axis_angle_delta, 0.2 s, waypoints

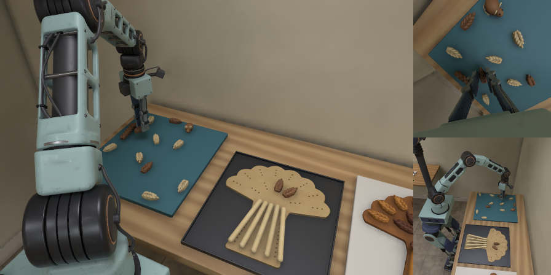R 548 280 75, 0 1 -100, -40 -92 -1, 21. Base. Camera -148 -301 674, 72 35 -60, 43 -90 -1

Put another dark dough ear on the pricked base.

position: -0.3 -4.2 0.4; rotation: -0.01 0.01 1.00 4.9; gripper: 2.0
